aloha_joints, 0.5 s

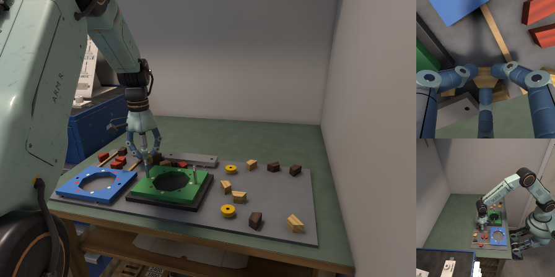R joints -16 29 89 -3 52 -13, 501 145 47, -1 0 -100, 86 51 -1, 23, tips 0 -19 146, 16 7 145, -20 11 146. Torso joints 190. Base. Camera -138 -256 417, 87 27 -41, 28 -96 -4
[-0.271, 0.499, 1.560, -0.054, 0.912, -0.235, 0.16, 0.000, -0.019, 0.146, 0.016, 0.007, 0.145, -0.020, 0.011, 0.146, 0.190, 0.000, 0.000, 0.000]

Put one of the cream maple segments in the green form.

[-0.223, 0.278, 1.697, -0.037, 0.994, 0.151, 0.06, 0.000, -0.018, 0.145, 0.012, 0.008, 0.144, -0.014, 0.008, 0.144, 0.190, 0.000, 0.000, 0.000]
